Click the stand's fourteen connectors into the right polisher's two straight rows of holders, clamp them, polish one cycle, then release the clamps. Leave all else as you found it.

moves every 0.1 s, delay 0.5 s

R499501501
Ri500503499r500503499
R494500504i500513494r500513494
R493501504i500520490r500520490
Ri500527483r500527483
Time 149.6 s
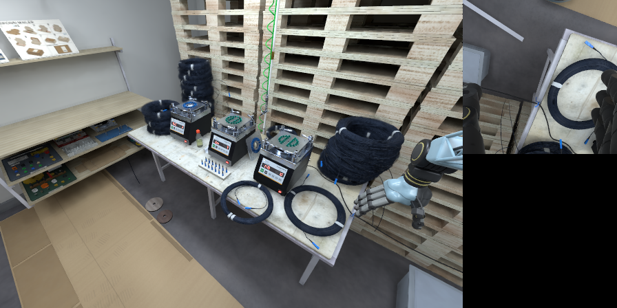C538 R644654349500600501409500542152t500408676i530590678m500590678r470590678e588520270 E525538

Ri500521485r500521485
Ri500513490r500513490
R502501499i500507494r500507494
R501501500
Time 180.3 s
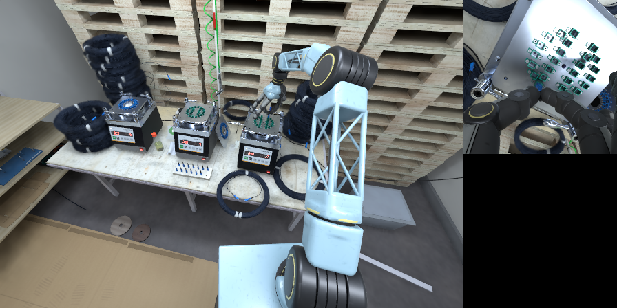C550 R559668470493600498404493474000t500488674i530599675m500510677r470599675e573561362 E498550

R500498499
R500496499
R501496500
hold
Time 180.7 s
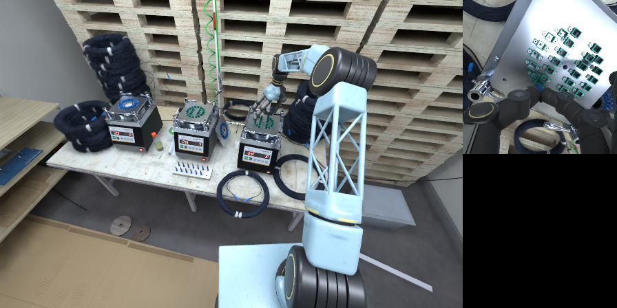C550 R560670469493600498404493474000t500488674i530599675m500510677r470599675e573562362 E498550

R500497500
hold
hold
R501502499
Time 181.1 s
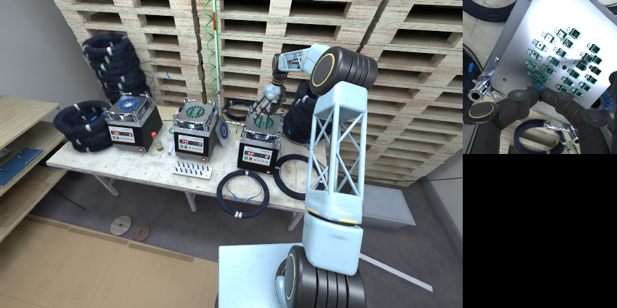C550 R559669469493600498404493474000t500488675i530599675m500510677r470599675e573562362 E498550

R501506499
R500508499
R500509500
hold
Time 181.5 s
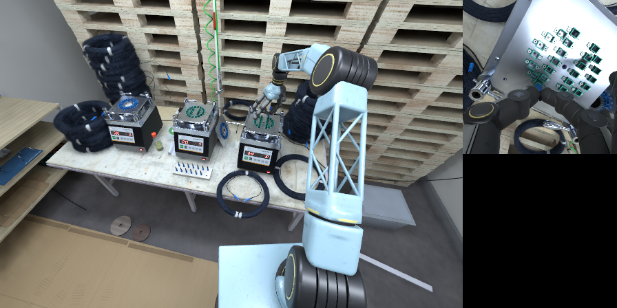C550 R559669469493600498404493474000t500488675i530599675m500510677r470599675e573562362 E498550

hold
R500506500
R500503500
R500500499
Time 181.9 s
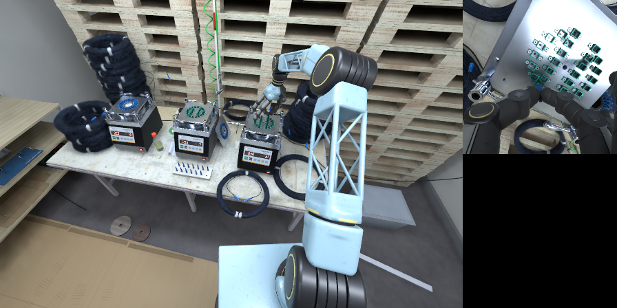C550 R559669469493600498404493474000t500488675i530599675m500510677r470599675e573562362 E498550

R500498499
hold
hold
hold
Rt500505499m500492497
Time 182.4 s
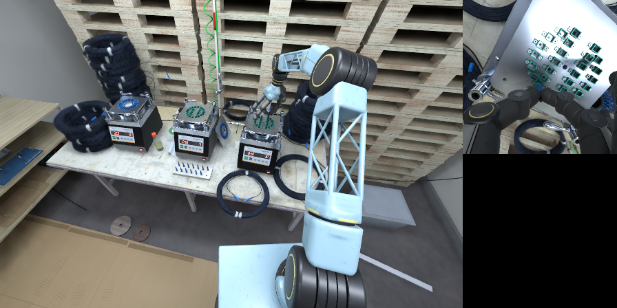C550 R560669469493600498404493474000t500488674i530599675m500510677r470599675e573562362 E498550

R500500500t500501500m500499500
Rt500499500m500501500
hold
Rt500499499m500500499
Rt500499499m500501499
Rt500497499m500503499
Rt500497500m500503500
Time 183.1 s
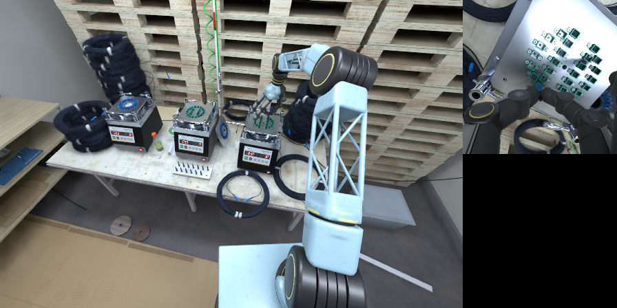C550 R559669469493600498404493474000t500488675i530599675m500511678r470599675e573562362 E498550

R500497500i500507496r500507496
R500490500t500498501i500515491m500502501r500515491
R498480497t500498501i500519487r500519487
R493471492t500498501i500516488r500516488
R483472482i500511491m500501500r500511491
R470483470500499499500i500507494
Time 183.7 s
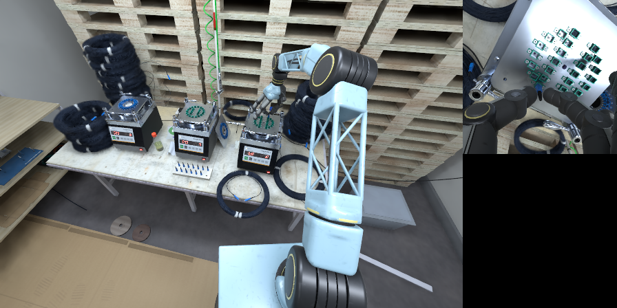C550 R559669469493600498404493474008t500484675i530599675m500515677r470599675e573562362 E498550

R461494461t500499500r500504497
R458499458
R459499458i500501499
R460499458500499499500
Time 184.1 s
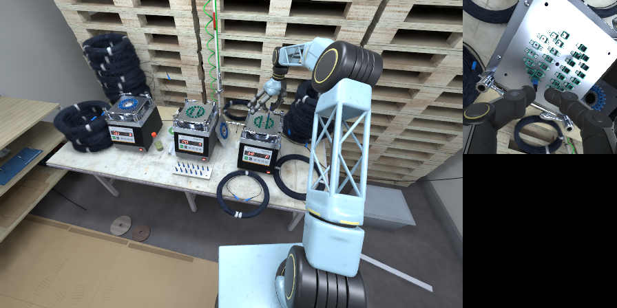C550 R558660467493600498404493474011t500482675i530619662m500516678r470619662e572558359 E498550

R459499458
R458499458
R459501459499499500500
R458503460
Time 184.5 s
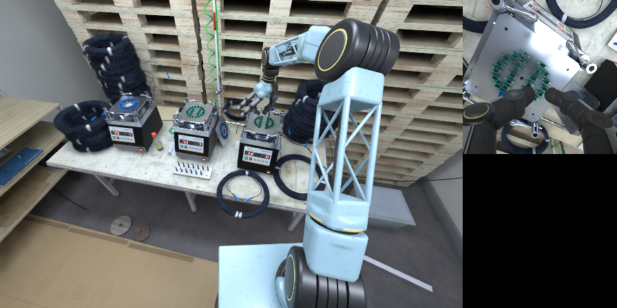C550 R543656452494600499404494473012t500481676i530624657m500517678r470625657e567545350 E498550

R457508462500499499500
R456514465500499499500
R456522470500499499500
R457530475
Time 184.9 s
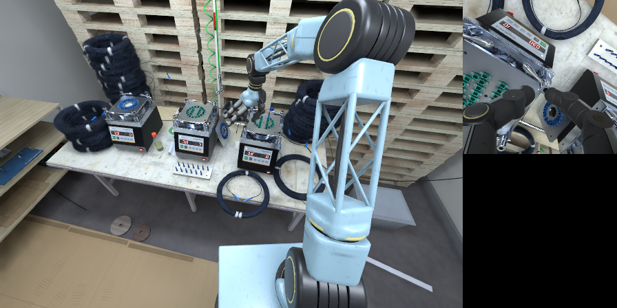C550 R526656435495600499404496472012t500481676i530624657m500517678r470625657e560534339 E498550

R459537481500499499500
R461542486500498499500
R463545492
R465548495500499500500e472521521
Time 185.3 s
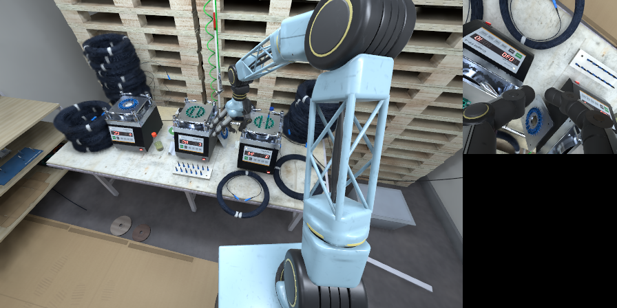C550 R511658422497600500404497471012t500481676i530624657m500517678r470625657e552529333 E498550

R467549497501499500500
R467549497
R467549497501499499500
R467549497
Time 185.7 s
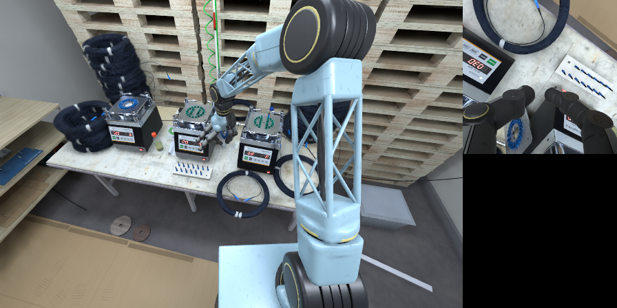C550 R492674413498600499405498469012t500481676i530624657m500517678r470625657e543532337 E498550

R466549498
R467549497501499500500
R469545498
R473540498
